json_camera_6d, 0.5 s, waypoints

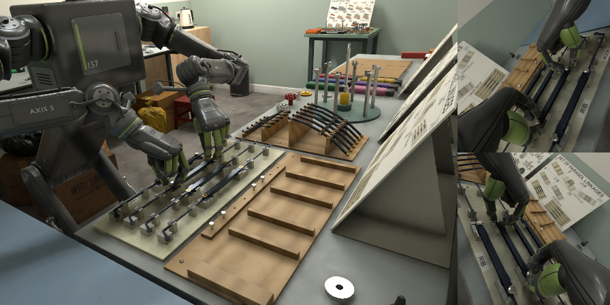R -129 61 777, 11 90 43, 99 -7 -11, 11, tips 14 33 124, 24 60 125, 6 59 125, -10 43 56, -22 42 51. L -49 3 887, 8 92 39, -44 -32 84, 11, tips 15 -34 124, 25 -58 125, 5 -62 125, -10 -42 56, -22 -42 51. Base. Camera 420, -6 -90 -43
{"right": {"position": [-0.129, 0.061, 0.777], "rotation": [0.067, -0.434, 0.898, 0.992, -0.070, -0.108], "gripper": 0.011, "thumb": [0.014, 0.033, 0.124], "index": [0.024, 0.060, 0.125], "middle": [0.006, 0.059, 0.125], "ring": [-0.010, 0.043, 0.056], "little": [-0.022, 0.042, 0.051]}, "left": {"position": [-0.049, 0.003, 0.887], "rotation": [-0.896, 0.236, -0.377, -0.438, -0.318, 0.841], "gripper": 0.011, "thumb": [0.015, -0.034, 0.124], "index": [0.025, -0.058, 0.125], "middle": [0.005, -0.062, 0.125], "ring": [-0.010, -0.042, 0.056], "little": [-0.022, -0.042, 0.051]}, "base": [0.000, 0.000, 0.000]}

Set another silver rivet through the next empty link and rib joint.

{"right": {"position": [-0.129, 0.050, 0.772], "rotation": [0.067, -0.434, 0.898, 0.992, -0.070, -0.108], "gripper": 0.014, "thumb": [0.014, 0.033, 0.125], "index": [0.024, 0.061, 0.126], "middle": [0.006, 0.062, 0.125], "ring": [-0.010, 0.041, 0.064], "little": [-0.022, 0.040, 0.056]}, "left": {"position": [-0.049, -0.007, 0.882], "rotation": [-0.896, 0.237, -0.377, -0.438, -0.318, 0.841], "gripper": 0.015, "thumb": [0.015, -0.033, 0.124], "index": [0.023, -0.061, 0.125], "middle": [0.006, -0.062, 0.125], "ring": [-0.010, -0.040, 0.063], "little": [-0.022, -0.040, 0.058]}, "base": [0.000, 0.000, 0.000]}
